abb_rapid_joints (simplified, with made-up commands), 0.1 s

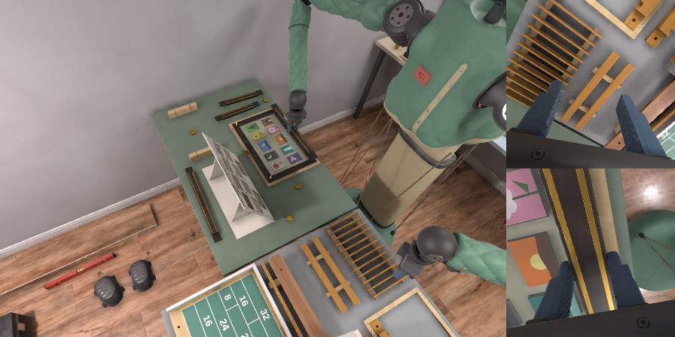R joints 41 80 -95 128 44 -56 -28, 364 -424 63, 0 0 -100, -100 -1 0, 36. L joints 20 77 -33 134 73 -90 -17, 504 409 333, 0 0 -100, 92 39 0, 58. Torso joints 944. Base. Camera 1039 434 1267, -25 -50 -83, -89 45 1
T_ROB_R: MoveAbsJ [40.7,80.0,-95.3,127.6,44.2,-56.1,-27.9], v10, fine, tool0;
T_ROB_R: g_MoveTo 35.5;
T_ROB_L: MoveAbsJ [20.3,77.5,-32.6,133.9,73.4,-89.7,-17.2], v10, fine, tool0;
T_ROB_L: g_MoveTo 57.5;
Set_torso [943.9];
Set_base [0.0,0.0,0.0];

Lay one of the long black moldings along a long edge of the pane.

T_ROB_R: MoveAbsJ [40.5,79.7,-95.3,127.3,44.0,-56.0,-27.8], v20, fine, tool0;
T_ROB_R: g_MoveTo 29.5;
